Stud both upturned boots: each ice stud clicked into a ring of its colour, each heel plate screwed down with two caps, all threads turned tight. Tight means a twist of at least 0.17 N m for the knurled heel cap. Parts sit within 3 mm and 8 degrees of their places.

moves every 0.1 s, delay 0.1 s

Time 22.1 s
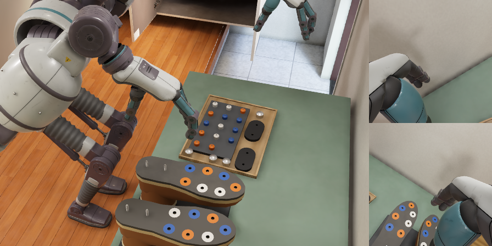C543 R487670430499600500596501473119t521486652i530630654m506630655e376687419 L573679535499600500404499528119t522514652i530370654m506370654e546659654

hold
Ri499500500m500498500
Ri497500500m500476498
Ri494500500m501446482
Ri493500499m502433454
Rm502450448
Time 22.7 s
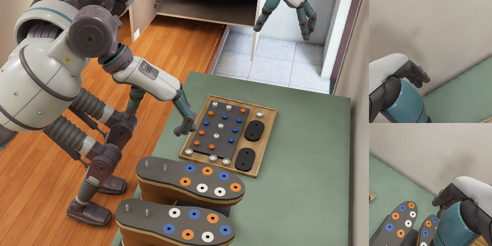C543 R487670430499600500596501473096t521486652i524628653m506577636e376687419 L573679535499600500404499528119t522514652i530370654m506370654e546659654

Rm502478462
Rm501494484
Rm501498492
Rm500499494
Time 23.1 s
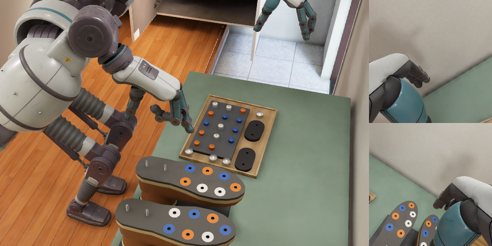C543 R487670430499600500596501473083t521486652i522625654m508554598e376687419 L573679535499600500404499528119t522514652i530370654m506370654e546659654

B498502500
B492507500
B484514500
B477522500
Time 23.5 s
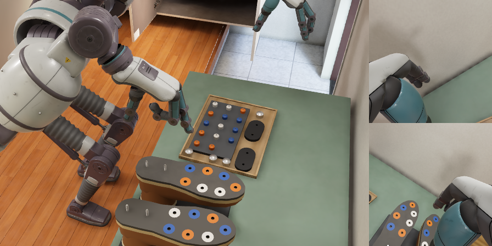C543 R485671433499600500596501473083t521486652i522625654m508554593e373687423 L571679538499600501404499528119t522514652i530370654m506370654e544659657

B471528501
B466531501
B463533501
B463534500
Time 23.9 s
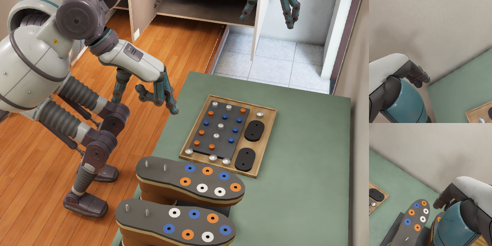C543 R475670450499600500596501473083t521486652i522625654m508554593e364687439 L561679555499600500404499528119t522514652i530370654m506370654e534659673

B464533500
B467530500
B472526500
B478520500
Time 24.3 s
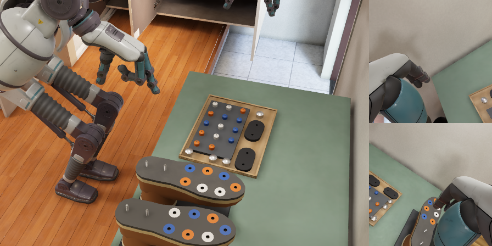C543 R465669467499600500596501473083t521486652i522625654m508554593e354687455 L550678572499600500404499528119t522514652i530370654m506370654e524659690

B485514500
hold
hold
hold
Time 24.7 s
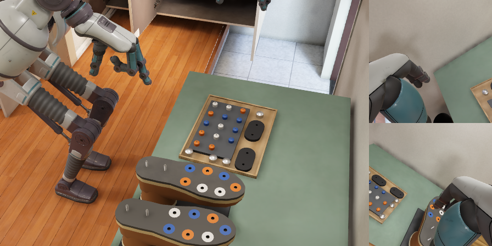C543 R462670471499600500596501473083t521486652i522625654m508554593e351687460 L548678577500600500404500528119t522514652i530370654m506370654e521659694

hold
hold
hold
hold
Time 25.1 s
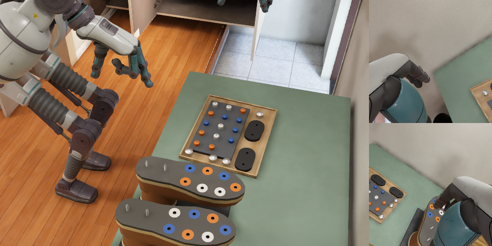C543 R462670471499600500596501473083t521486652i522625654m508554593e351687459 L548678576499600500404499528119t522514652i530370654m506370654e521659694

hold
hold
hold
hold
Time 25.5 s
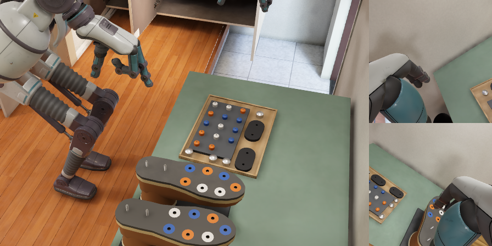C543 R463670470499600500596501473083t521486652i522625654m508554593e351687459 L548679576499600500404499528119t522514652i530370654m506370654e521659694

R504504502500501500500t500502501i499497501
R510509504500503500500t500506501i499493500
R517516506500506500500t500509501i500491500
R523521509500508500500t500511501i500490500
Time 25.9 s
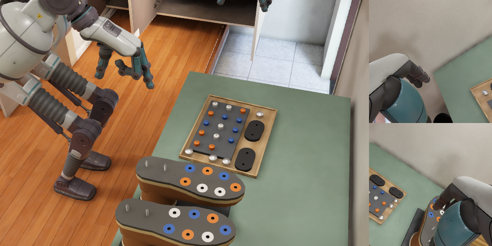C543 R466674472499600500595501468075t521490653i521618655m508554593e351685459 L548679576499600500404499528119t522514652i530370654m506370654e521659694

R527525511500509500500t500511501i500491500
R528526511500509499500i500490500
R528527511500509499500t500504499i500490496
R528526511500509499500t500506499i501490491
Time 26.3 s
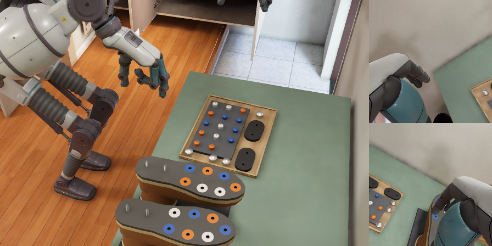C543 R478685476498600500590501456057t522502654i522605654m508554593e352675460 L548679576499600500404499528119t522514652i530370654m506370654e521659694

R529526511500509499500t500509500i502490486
R529526512500509499500t500509498i503491484
R528526512500509499500t500509494i502491489
R528526511500510499500t501510486i501491495
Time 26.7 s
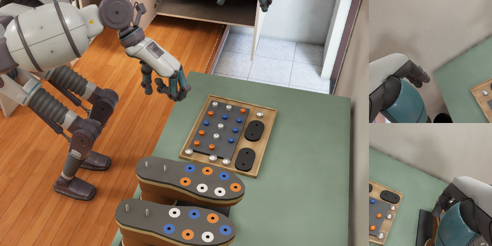C543 R490696481498600500583501445040t522513652i525592636m508554593e358657463 L548679576499600500404499528119t522514652i530370654m506370654e521659694

R529526511500510499500t502511481i501490499
R529526511500509499500t502510486i501495500
R529526511500509499500t501509493i501495500e535474508
R528526511500509499500t500510498i500496500
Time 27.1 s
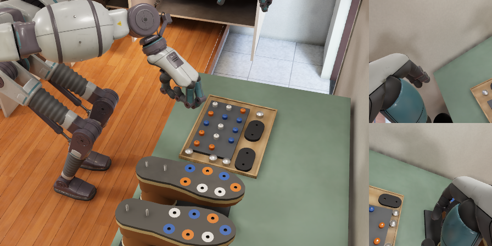C543 R502707485498600500575501434022t524526634i526583635m508554593e372643466 L548679576499600500404499528119t522514652i530370654m506370654e521659694

R528527511500509499500i500496500
R528526511500509499500t500506499
R529526511500510499500t500502500
R528526511500510499500t500502500
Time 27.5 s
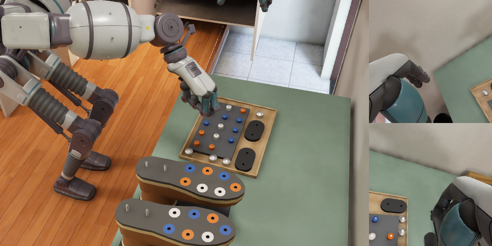C543 R514718490499600500565501424012t524534633i526580635m508554593e391634471 L548679576499600500404499528119t522514652i530370654m506370654e521659694

R528526511500509499500t500502500
R528526511499509499500t500500499i500498499
R528526511499509499500t501504498i501494498m500500497
R528526511500509499500t500501500i500500499m500501500
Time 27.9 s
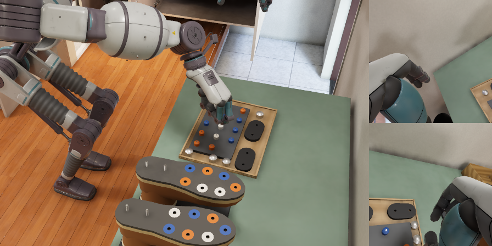C543 R526729494499600500554500416010t524536633i526578635m508554592e411630478 L548679576499600500404499528119t522514652i530370654m506370654e521659694

R527525510500509499500t500503499i500498499m500500499e543508513
R525523510500508500500t500500501i500503501m500500502e537520505
R520518507500506500500i500502501m500500501e527527498
R513513504500504499500e516524495
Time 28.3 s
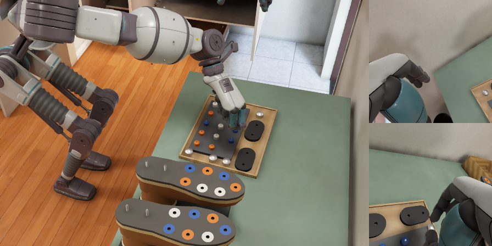C543 R536739498499600500544500410008t524538633i527578635m508554593e427637481 L548679576499600500404499528119t522514652i530370654m506370654e521659694

R506506502500502499500e507514496
hold
hold
hold
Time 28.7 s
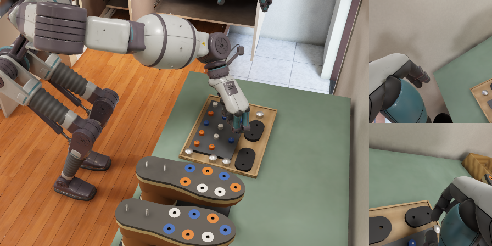C543 R538740499500600500542500409009t524538633i526579635m508554593e428641480 L548678576499600500404499528119t522514652i530370654m506370654e521659694

R500506500
R499512501
R499521503
R499527504
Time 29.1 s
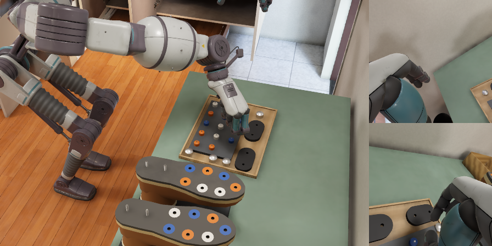C543 R538745499500600500542500409009t524538633i526579635m508554593e430642480 L548679576499600500404499528119t522514652i530370654m506370654e521659694

R499531504
R499529504
R499523503e507514498
R499517502t500502500i500499500e503516495
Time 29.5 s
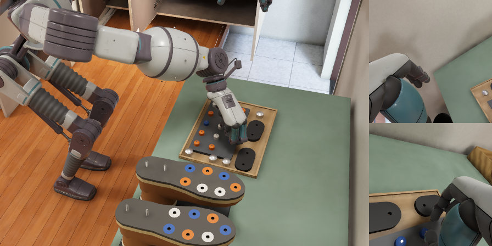C543 R537757501500600500542500409009t524538633i526579635m508554593e434647480 L548679576499600500404499528119t522514652i530370654m506370654e521659694

R500513500t500505500i500495500e502512496
R500510500e503507499
Ri500495500
Rt500498500i500495500
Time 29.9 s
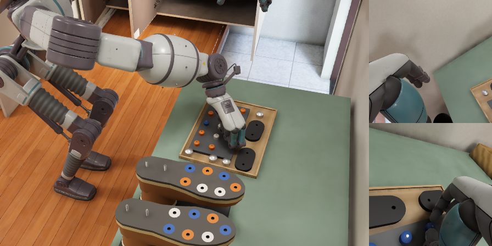C543 R537760501500600500542500409003t524542633i527575635m508554593e435651479 L548678576499600500404499528119t522514652i530370654m506370654e521659694

Rt500498500i500499499
Rt501500499i501497498m500500497
Rt501503499i500499499m500500496
R500501500t501505499i501497499
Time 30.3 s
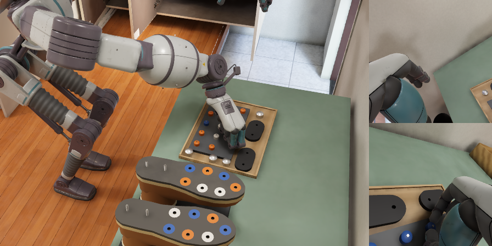C543 R537761501500600500542500409004t524540632i527573634m508554591e435651479 L548679576499600500404499528119t522514652i530370654m506370654e521659694

Rm500500496
Rt501505499i501496499m500500496
Ri500495499m500500496
Rt500506498i500495498m500500496
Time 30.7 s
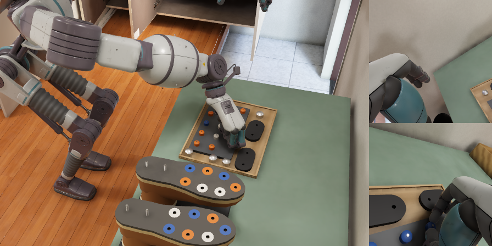C543 R537761501500600500542500409003t524541632i527573635m508554586e435651479 L548679576499600500404499528119t522514652i530370654m506370654e521659694

Rt501507498i501494498m500500496
hold
Rt501508497i501493497m500501497
hold
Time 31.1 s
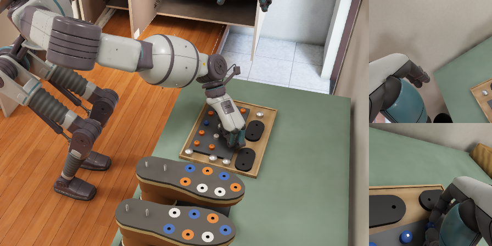C543 R537761501500600500542500409002t524541633i527573635m508555582e435651479 L548679576499600500404499528119t522514652i530370654m506370654e521659694

R500497499
R500490499m500501498
R500479498
R498470495
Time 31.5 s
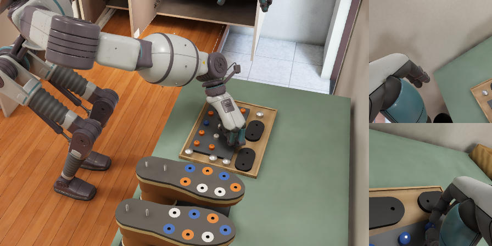C543 R537757501500600500542500409003t524541633i527573635m508556579e433649479 L548679576499600500404499528119t522514652i530370654m506370654e521659694

R492463484
R487460472
R485459465
R485459464
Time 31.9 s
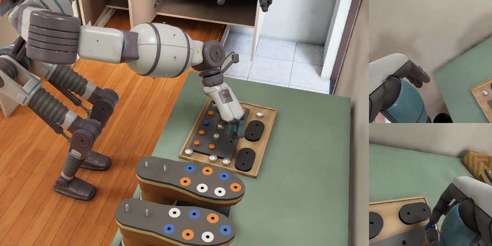C543 R533740491500600500542500409003t524541633i527573635m508556579e420644474 L548679576499600500404499528119t522514652i530370654m506370654e521659694

R485459465
R485459465
R484461464e466501489
R484464462e467505489
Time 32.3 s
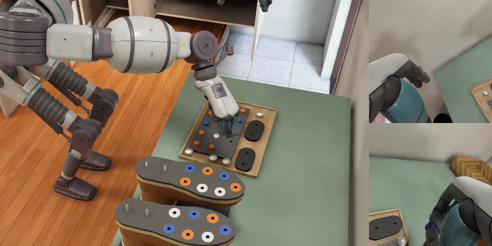C543 R526723476500600500542500409003t524541633i527573635m508556579e405643470 L548679576499600500404499528119t522514652i530370654m506370654e521659694

R482470457
R481476454
R479484451
R479491450
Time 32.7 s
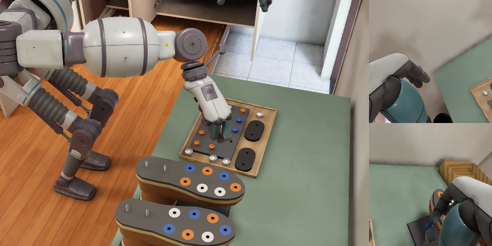C543 R518712457500600500542500409003t524541633i527573635m508556579e391647465 L548679576499600500404499528119t522514652i530370654m506370654e521659694

R478496449
R478499449
R478500449
R478500448
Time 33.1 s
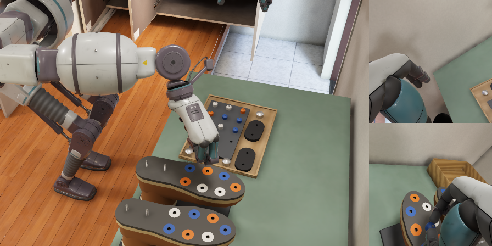C543 R508711435500600501542501409003t524541633i527573635m508556579e380654462 L548679576499600500404499528119t522514652i530370654m506370654e521659694

R478499448
R478499449e484518495
R478500449e485517496
R478500449e488514497
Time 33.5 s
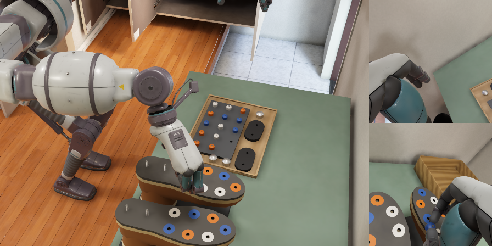C543 R498711414500600501542501409003t524541633i527573635m508556579e373661460 L548679576499600500404499528119t522514652i530370654m506370654e521659694

R480499452e491510498
R483500458e496508498
R487500470
R492500481
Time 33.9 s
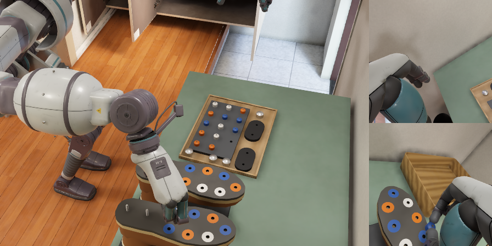C543 R491711396500600501542501409003t524541633i527573635m508556579e371665459 L548679576499600500404499528119t522514652i530370654m506370654e521659694

R497499491
hold
hold
hold
